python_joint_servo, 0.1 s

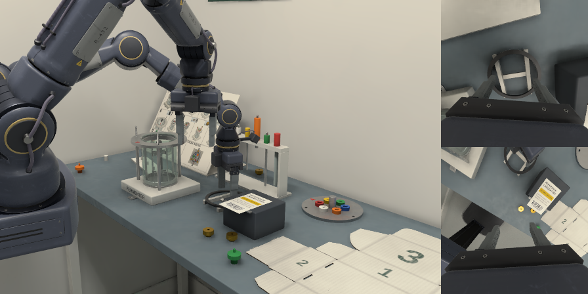R joints -8 36 16 98 -33 60 -9, 462 -93 1002, 0 0 -100, 77 -64 0, 65. L joints -15 80 -6 49 -16 56 16, 623 34 805, 0 0 -100, -13 -99 0, 81. Torso joints 567. Base. Camera -10 -1057 1290, 47 84 -27, 87 -49 0
right.servo_j([-0.135, 0.626, 0.279, 1.707, -0.576, 1.043, -0.153])
right.gripper.move(0.065)
left.servo_j([-0.268, 1.401, -0.112, 0.858, -0.273, 0.985, 0.276])
left.gripper.move(0.081)
torso.move(0.567)
base.move(0.000, 0.000, 0.000)

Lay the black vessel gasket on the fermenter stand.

left.servo_j([-0.259, 1.431, -0.114, 0.845, -0.274, 0.963, 0.274])
